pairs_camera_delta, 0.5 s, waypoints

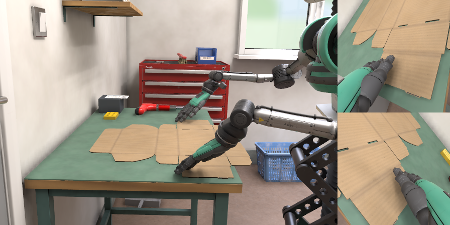R 143 39 1504, 9 96 28, -94 18 -30, 30, tips 56 104 74, 26 142 99, 4 155 100, -18 145 98, -40 123 86. L 118 187 863, 6 99 14, 74 5 -67, 30, tips 56 -104 75, 26 -143 98, 4 -155 100, -18 -144 97, -40 -121 88. Base. Camera 1152, 2 -97 -22

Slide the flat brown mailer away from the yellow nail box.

R: position x=+55 y=-11 z=-3 rotation rx=-0.2 ry=-0.8 rz=-0.9 grip=-2 thumb thumb_x=+0 thumb_y=+0 thumb_z=+0 index index_x=+1 index_y=+1 index_z=-2 middle middle_x=+1 middle_y=-3 middle_z=+3 little little_x=+0 little_y=+0 little_z=+0 | L: position x=+50 y=-10 z=-4 rotation rx=-0.2 ry=+1.1 rz=-0.5 grip=-1 thumb thumb_x=+0 thumb_y=+0 thumb_z=+0 index index_x=+1 index_y=-3 index_z=-6 middle middle_x=+1 middle_y=+3 middle_z=+4 ring ring_x=+0 ring_y=+0 ring_z=+0 little little_x=+0 little_y=-2 little_z=-3 | base forward=+0 left=+0 turn_left=+0.0
